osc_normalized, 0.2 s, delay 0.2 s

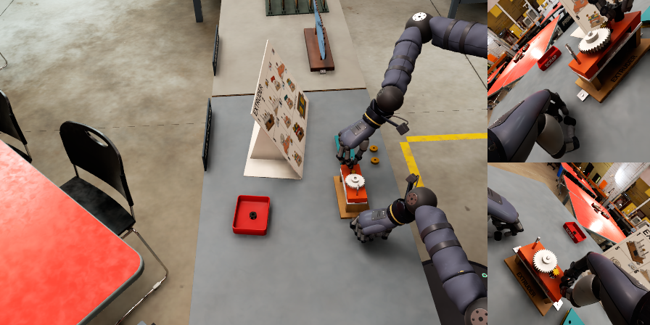R 490 -47 937, 2 1 -100, 83 56 2, 6, tips 16 35 124, 24 55 125, 6 56 125, -10 43 56, -22 42 51. L 415 153 848, 0 0 -100, -100 2 0, 13, tips 18 -27 107, 17 -66 108, 7 -44 74, -10 -40 66, -21 -39 60. Base. Camera 488 973 1923, 23 -68 -70, -96 -25 -7

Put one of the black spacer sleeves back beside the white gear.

[0.000, 0.000, 0.000, 0.000, 0.000, 0.000, 1.00, -0.005, -0.051, 0.014, 0.006, 0.026, 0.009, 0.003, 0.029, 0.011, 0.000, 0.000, 0.000, 0.000, 0.000, 0.000, 0.000, 0.000, 0.000, -0.013, -0.003, 0.015, 0.83, 0.000, -0.031, 0.000, 0.007, 0.031, 0.000, 0.000, 0.000, 0.000, 0.000, 0.000, 0.000, 0.000, 0.000, 0.000, 0.000, 0.000, 0.000]
